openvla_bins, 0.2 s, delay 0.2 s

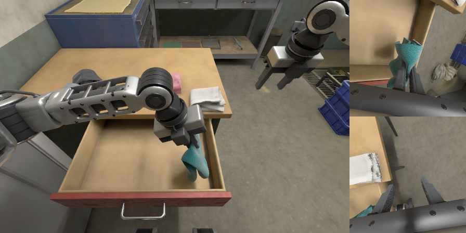R 295 -98 480, -2 47 88, 100 0 2, 60. L 50 76 426, 40 60 69, 92 -28 -29, 9. Base. Head 0 49. Camera 1228, 0 -66 -75

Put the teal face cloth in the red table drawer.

128 128 128 128 128 128 138 130 137 138 130 134 123 12 128 128 128 128 128
